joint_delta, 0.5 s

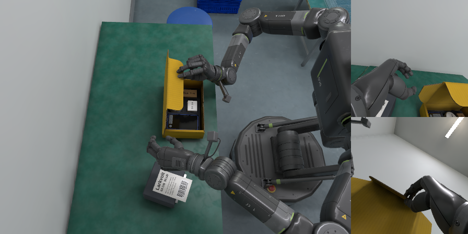R joints 65 32 -78 103 -78 -60 112, 605 -37 981, 97 25 5, -7 8 99, 0, tips 16 38 124, 24 52 125, 6 52 124, -10 42 56, -22 42 51. L joints 101 59 -90 97 65 -24 82, 663 205 973, 34 -72 -60, -94 -26 -22, 31, tips 15 -24 124, 24 -70 125, 6 -70 125, -10 -40 66, -21 -39 60. Torso joints 176. Base. Camera 635 533 1818, -2 -44 -90, -100 -2 3

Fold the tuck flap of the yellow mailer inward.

R498495490472472500505500t502519492i496488494m500492496r500501499l500500500 L501499500499502500499499t500500500i500500500m500500500r500500500l500500500 B500500500
